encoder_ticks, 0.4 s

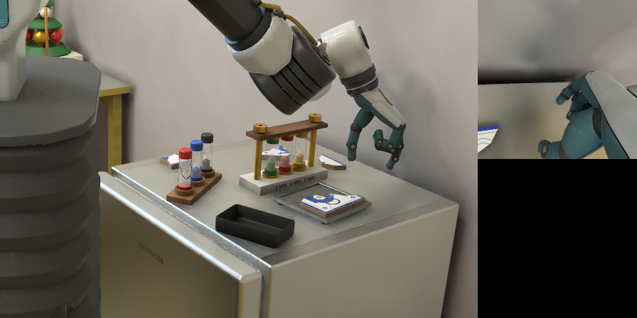R joints 13 46 69 17 -85 84, 357 -648 777, -3 17 -98, -14 -98 -17, 38, tips 15 11 124, 15 83 125, 6 43 74, -10 40 66, -21 39 60. Torso joints 338. Base. Camera -928 -201 1251, 93 -14 -34, -13 -99 5
2192,2573,2828,2246,1079,3005,38,15,11,124,15,83,125,6,43,74,-10,40,66,-21,39,60,338,0,0,2048

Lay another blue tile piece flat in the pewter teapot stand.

2387,2404,2660,1945,1121,2860,38,15,11,124,15,83,125,6,43,74,-10,40,66,-21,39,60,338,0,0,2048
